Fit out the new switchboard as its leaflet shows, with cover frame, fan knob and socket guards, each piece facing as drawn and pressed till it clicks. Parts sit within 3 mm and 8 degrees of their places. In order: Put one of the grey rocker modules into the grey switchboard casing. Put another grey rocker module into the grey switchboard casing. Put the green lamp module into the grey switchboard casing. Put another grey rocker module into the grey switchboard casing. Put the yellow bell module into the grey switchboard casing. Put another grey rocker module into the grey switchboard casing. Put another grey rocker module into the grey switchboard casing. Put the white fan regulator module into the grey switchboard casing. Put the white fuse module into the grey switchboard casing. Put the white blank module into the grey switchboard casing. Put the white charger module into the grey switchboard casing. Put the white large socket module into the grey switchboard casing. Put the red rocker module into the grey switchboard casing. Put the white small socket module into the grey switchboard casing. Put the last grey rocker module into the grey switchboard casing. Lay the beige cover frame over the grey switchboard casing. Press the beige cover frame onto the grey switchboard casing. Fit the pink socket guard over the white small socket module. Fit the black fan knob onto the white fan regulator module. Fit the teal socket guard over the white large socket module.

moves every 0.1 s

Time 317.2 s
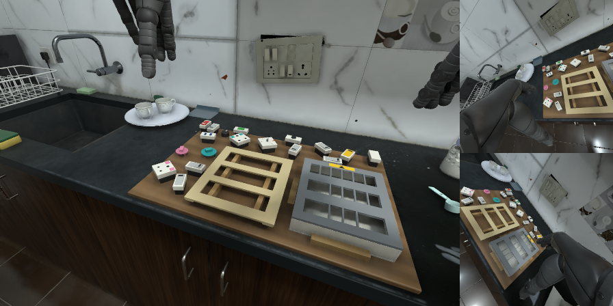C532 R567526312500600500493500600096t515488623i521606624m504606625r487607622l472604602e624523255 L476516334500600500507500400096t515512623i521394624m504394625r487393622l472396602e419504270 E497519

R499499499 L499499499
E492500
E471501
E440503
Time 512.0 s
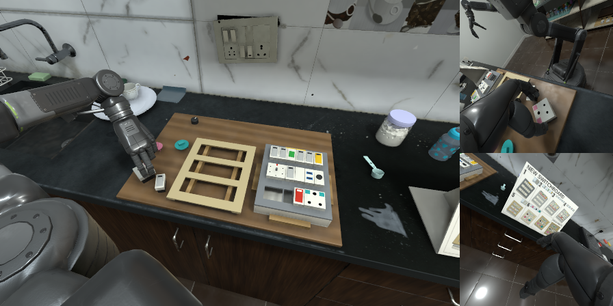C546 R641581223500600500539500592096t515488623i521606624m504606625r487607622l472604602e605577144 L434622355500600500433500575060t515490624i523416625m506416625r490460566l478461560e390557310 E538544

L501510501
L501508501
L501505501
L500503500
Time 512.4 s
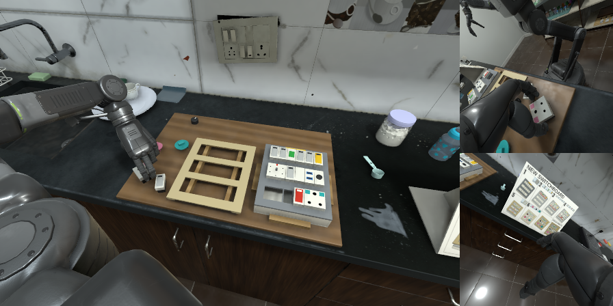C546 R641581223500600500539500592096t515488623i521606624m504606625r487607622l472604602e605577144 L434625355500600500433500575061t515491624i523415625m506416625r490460566l478461560e390557311 E538544

L500501500
hold
hold
Lt500494500i500506500m500505500
hold
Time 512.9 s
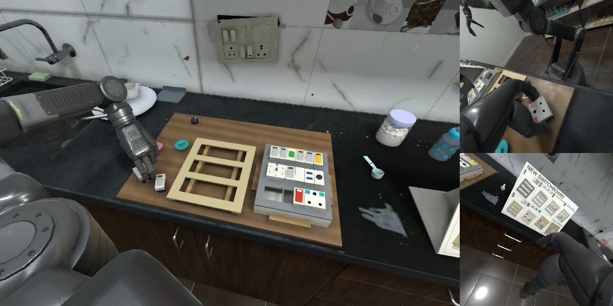C546 R641581223500600500539500592096t515488623i521606624m504606625r487607622l472604602e605577144 L434626355500600500433500575056t515488624i523418625m506418625r490460566l478461560e390557311 E538544

L501500501m500505500
Lt500496500i500505500m500505500
Lt500496500i500505500m500505500
Lm500505500
Lt500496500i500501500m500502500l500500499
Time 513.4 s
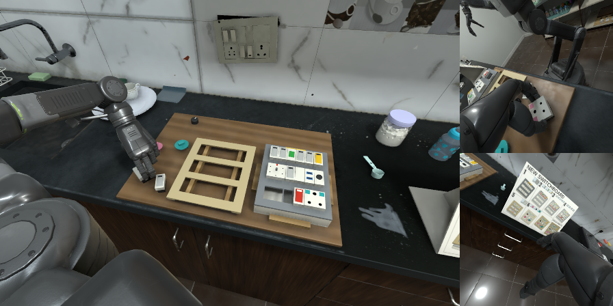C546 R641581223500600500539500592096t515488623i521606624m504606625r487607622l472604602e605577144 L434626355500600500433500575047t515485624i523423625m506423626r490460566l478461559e390557311 E538544

Lt501487498i500505499m500505498r500500498l501499498
Lt502478496i499509499m500509497r500500497l501500497
Lt502477495i499510498m499510497r500500497l501499497
L501496500t502476495i499512498m499512497r500500497
L501490500r500500497l501500498
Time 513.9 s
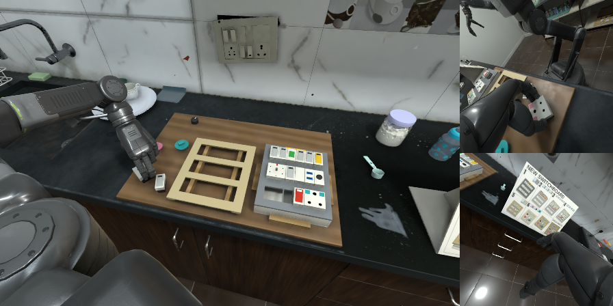C546 R641581223500600500539500592096t515488623i521606624m504606625r487607622l472604602e605577144 L434625355500600500433500575044t515483624i523424625m506424625r490460562l479460556e390557311 E538544

L503480500r500500497l500500498
L508471499500499500500r500500497l500500498e496502495
L518468496500497500500e497503496
L529475493500494500500r500499497l500499498e499502499
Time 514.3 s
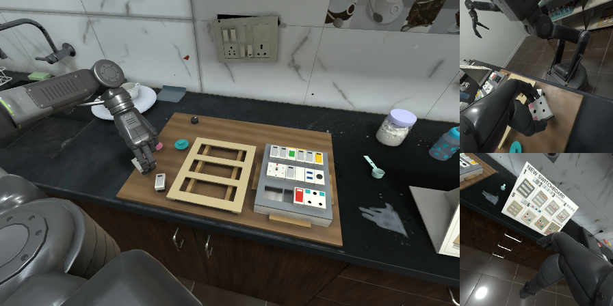C546 R641581223500600500539500592096t515488623i521606624m504606625r487607622l472604602e605577144 L439614354500600500431499573044t515483624i523424625m506424625r490460559l479460554e389557309 E538544

L542484490500492500500e502500504
L553493488499490500500e505499508
L561497486499488500500t501476495r499499499l500499498e508499512
L562500485500488500500
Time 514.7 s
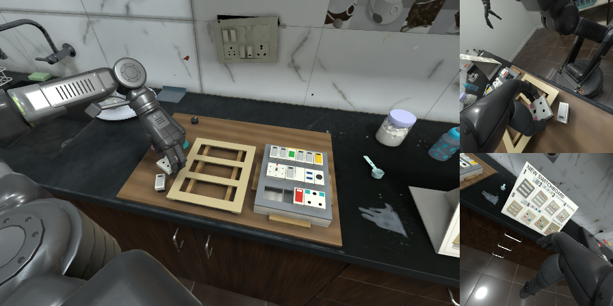C546 R641581223500600500539500592096t515488623i521606624m504606625r487607622l472604602e605577144 L461611349499600500421499562044t515483624i523424625m506424625r490458557l478459551e391557312 E538544

L563500484500488499500
L563500484500487499500r500499499
L564500484500487499500
L564500484500487499500
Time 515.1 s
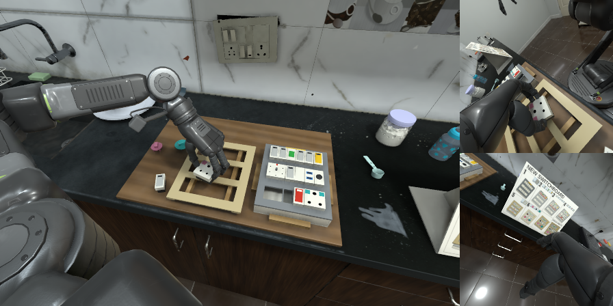C546 R640581223500600500539500592096t515488623i521606624m504606625r487607622l472604602e605577144 L486611343499600499412499547044t515483624i523424625m506424625r490458556l478459551e398556321 E538544

L564500484500487499500e529496530
L564499485501488499500e536494531
L561499486501488499500e540493530
L557500486500489499500
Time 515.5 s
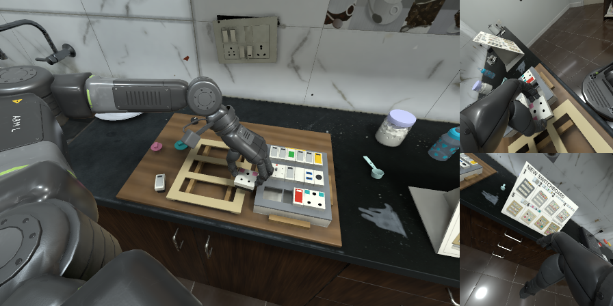C546 R640581223500600500539500592096t515488623i521606624m504606625r487607622l472604602e604577144 L511611337499600500405499531044t515483624i523424625m506424625r490458556l478459551e412555334 E538544

L548502488500490499500
L537505491500492499500
L525507494500495499500
L513507498
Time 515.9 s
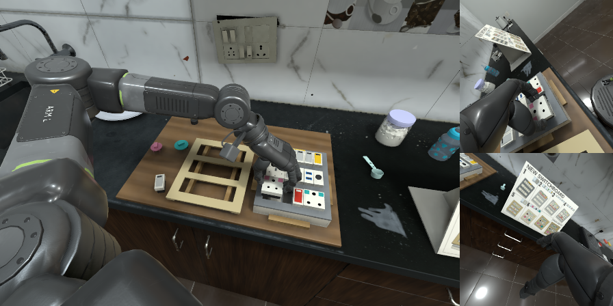C546 R640581223500600500539500592096t515488623i521606624m504606625r487607622l472604602e604577144 L525613333500600499403500522044t515483624i523424625m506424625r490458556l478459551e425554342 E538544

L504505500501499499500
L500503501
hold
hold
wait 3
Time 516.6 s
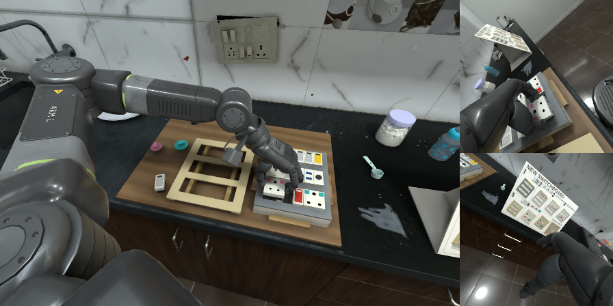C546 R640581223500600500539500592096t515488623i521606624m504606625r487607622l472604602e604577144 L526615333500600500402500522044t515483624i523424625m506424625r490458556l478459551e426554342 E538544

L498499501
hold
hold
L500500501
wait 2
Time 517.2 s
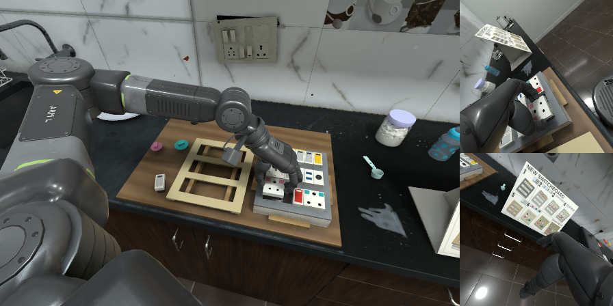C546 R640581223500600500539500592096t515488623i521606624m504606625r487607622l472604602e604577144 L525615333500600500402500522044t515483624i523424625m506424625r490458556l478459551e425554342 E538544

L500500501499500501500t502469492i499516497m500515496r500499500
L501502501498500501500t502467491i499517497m500516496
L501503501498500501500
L500505501
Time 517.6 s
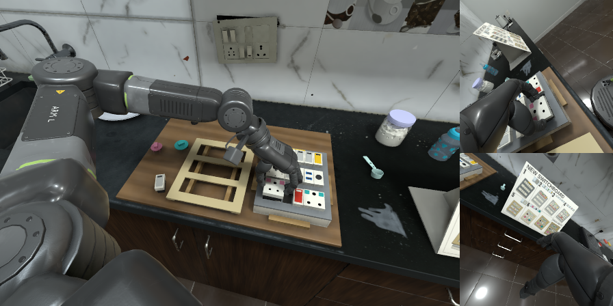C546 R640581223500600500539500592096t515488623i521606624m504606625r487607622l472604602e604577144 L526616333499600498402500522044t514483624i524425625m507424625r490457556l478459551e426555342 E538544

L500505501
L500506501t504466490m499516495
L500506501
L500506501
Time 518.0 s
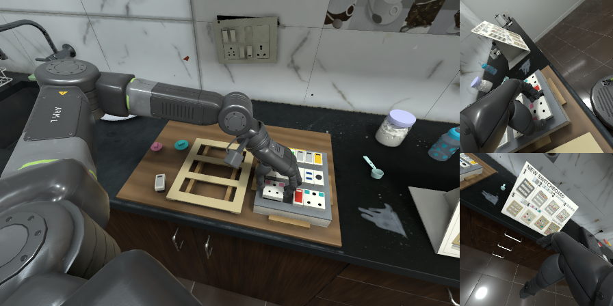C546 R640581223500600500539500592096t515488623i521606624m504606625r487607622l472604602e604577144 L526618334499600498402500522044t514483624i524425625m506424625r490457556l478459551e427556343 E538544

L500506501
L500506501
L500505501
L500505501
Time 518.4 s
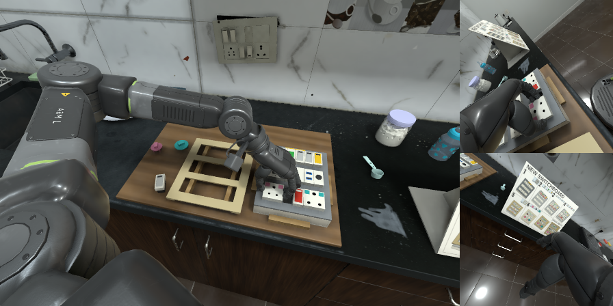C546 R640581223500600500539500592096t515488623i521606624m504606625r487607622l472604602e604577144 L526620334499600498402500522043t515483624i524425625m506424625r490457556l478459551e427557343 E538544

L500506500
L499508501
L499510501
L499512501
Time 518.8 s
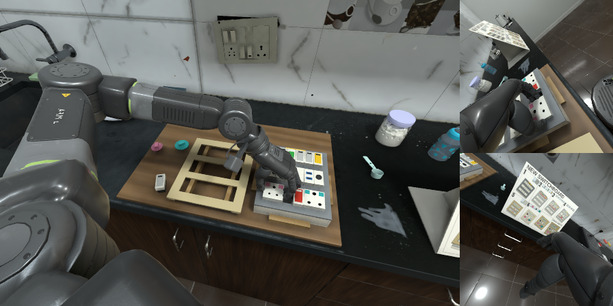C546 R641581223500600500539500592096t515488623i521606624m504606625r487607622l472604602e604578144 L526621334500600499402500522043t515483624i524425625m506425625r490457556l478459551e427557343 E538544

L499514501
L499515501
L500500502500500500500
hold
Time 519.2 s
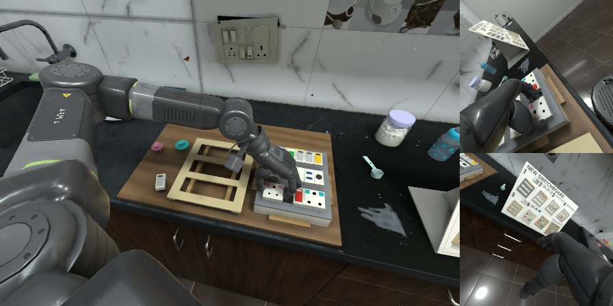C546 R641581223500600500539500592096t515488623i521606624m504606625r487607622l472604602e604577145 L526620334500600499402500522044t515484624i524425625m506425625r490457556l478459551e428557343 E538544

L500502502499500500500
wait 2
L500502501
Lt502471493i498513497m499513496
L499501501500500501500t501487498i499506499m500506499
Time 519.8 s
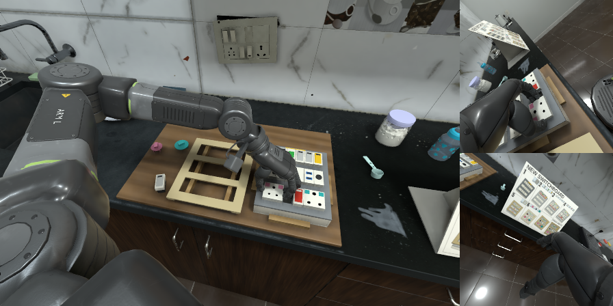C546 R640581223500600500539500592096t515488623i521606624m504606625r487607622l472604602e604577144 L526621334500600498402500522044t515484624i524426625m506425625r490457556l478459551e427557343 E538544

L499499501t500501500i500499500m500499500
hold
Lt500502500i500499500m500499500
L499499501t500502500i500498500m500498500
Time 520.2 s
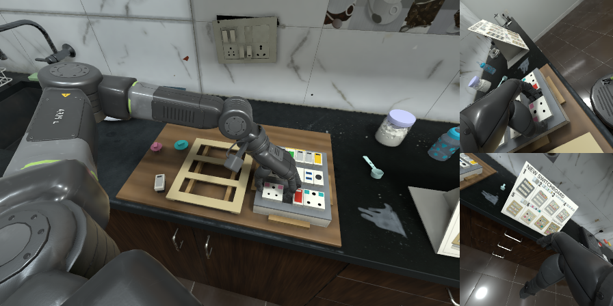C546 R640581223500600500539500592096t515488623i521606624m504606625r487607622l472604602e604577144 L525620334499600498402499522049t515486624i524423625m507423625r490457556l478459551e427557343 E538544

Lt500504500i500496500m500496500
L500495501t500504500i500494500m500493500r500500503l500501501
L500490500t500502500i500496500m500496500r500502506l500502505
L496484501500501500500r500501504l500501504
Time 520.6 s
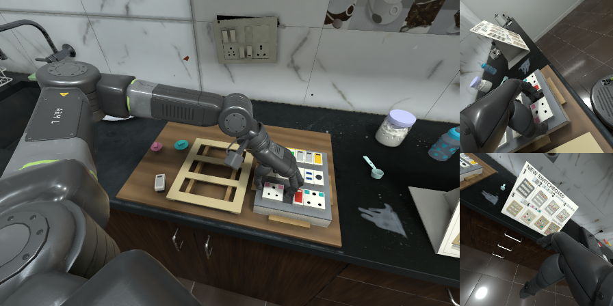C546 R640581223500600500539500592096t515488623i521606624m504606625r487607622l472604602e604577144 L525618333499600498402499522058t515490624i524418625m507417625r490458560l478460554e427556343 E538544

L491482502500504500500t500499500r500502505l501501506
L481487504500508500500r500501504
L469494506500513500500r500502503l501501504
L456499509499519500500r500500502l500500502
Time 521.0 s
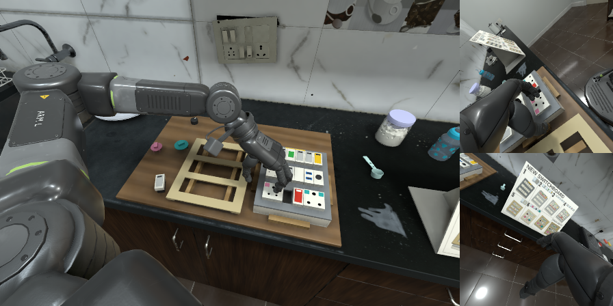C546 R640581223500600500539500592096t515488623i521606624m504606625r487607622l472604602e604577144 L516613335499600499406499535057t515489624i524418625m507417625r490460565l479461559e420556340 E538544

L446500510499524500500r500500502
L440499511500527500500
L438499511500528500500
L437499511499528500500
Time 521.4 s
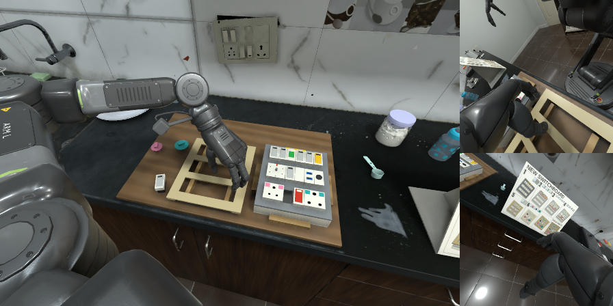C546 R641581223500600500539500592096t515488623i521606624m504606625r487607622l472604602e604577144 L492613338500600500426500567057t515489624i524418625m507417625r490460566l478461559e407557331 E538544

L437500511499528500500
L437500512500528501500
L437500512500528501500
L441501511500527501500
